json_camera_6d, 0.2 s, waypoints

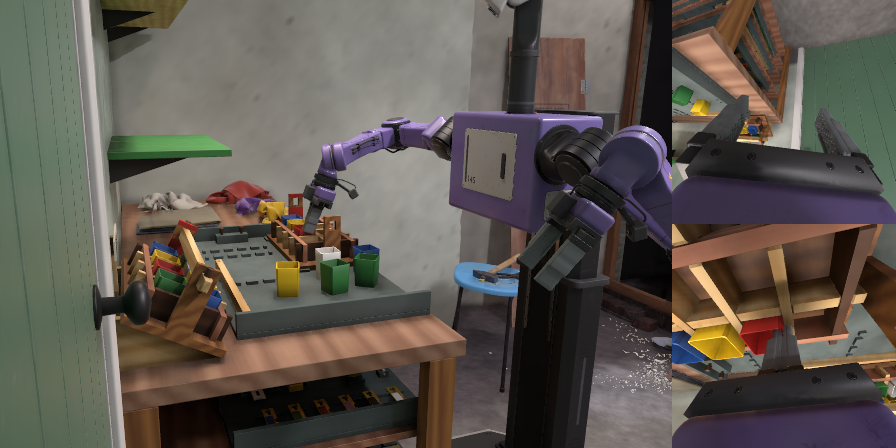R -76 12 1599, -34 93 12, 34 24 -91, 2. L 308 67 875, -57 79 23, -8 22 -97, 94. Base. Camera 470, 1 -97 -23
{"right": {"position": [-0.076, 0.012, 1.599], "rotation": [0.874, 0.269, 0.404, 0.345, 0.242, -0.907], "gripper": 0.002}, "left": {"position": [0.308, 0.067, 0.875], "rotation": [0.814, 0.577, 0.063, -0.083, 0.224, -0.971], "gripper": 0.094}, "base": [0.000, 0.000, 0.000]}

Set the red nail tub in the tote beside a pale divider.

{"right": {"position": [-0.076, 0.012, 1.599], "rotation": [0.875, 0.268, 0.404, 0.344, 0.242, -0.907], "gripper": 0.016}, "left": {"position": [0.308, 0.067, 0.875], "rotation": [0.814, 0.577, 0.064, -0.083, 0.224, -0.971], "gripper": 0.094}, "base": [0.000, 0.000, 0.000]}
